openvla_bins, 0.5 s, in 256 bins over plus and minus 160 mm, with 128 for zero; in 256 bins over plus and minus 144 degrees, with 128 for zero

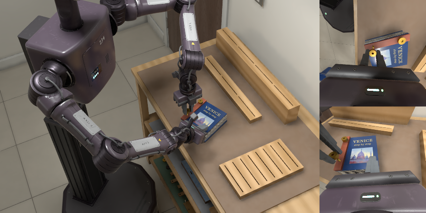R 188 89 1819, 61 -15 78, 74 47 -48, 0. L 120 16 1845, 5 66 75, 89 -37 27, 20. Base. Camera 1498, -6 -67 -74

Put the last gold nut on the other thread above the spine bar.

128 128 128 128 128 128 1 127 128 134 128 128 128 35 128 128 128
